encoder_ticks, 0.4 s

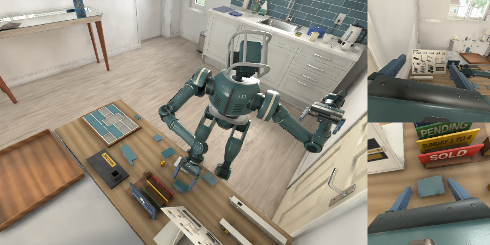R joints 74 15 -81 84 -141 85 78, 600 -44 39, 58 -11 -81, -18 -98 0, 89. L joints 20 66 59 129 -85 84 5, 323 380 455, 95 -32 -7, -32 -93 -18, 110. Torso joints 265. Base. Camera 1057 99 936, -66 -26 -70, -45 89 9
2889,2220,1125,2999,438,3011,2940,89,2277,2799,2718,3517,1078,3003,2105,110,265,0,0,2048

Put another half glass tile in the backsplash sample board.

2884,2223,1123,3000,435,3006,2941,89,2277,2799,2718,3517,1078,3003,2105,110,265,0,0,2048
